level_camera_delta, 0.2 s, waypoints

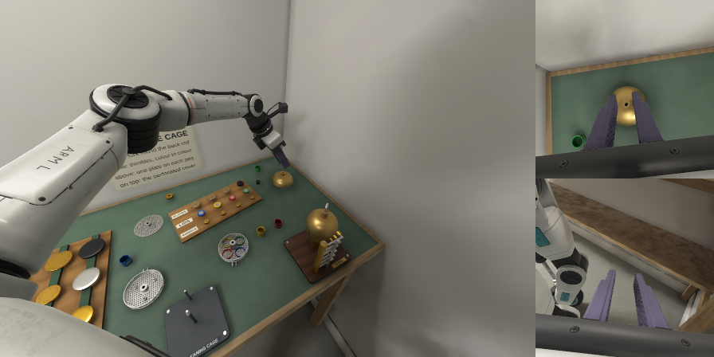R 213 658 18, -77 46 44, 49 0 87, 30. L 59 408 590, 42 88 23, 48 0 -88, 25. Base. Camera 1360, 0 64 77, 100 0 0

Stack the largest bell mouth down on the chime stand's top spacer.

R500500500 L501509501501500500500 B500500500
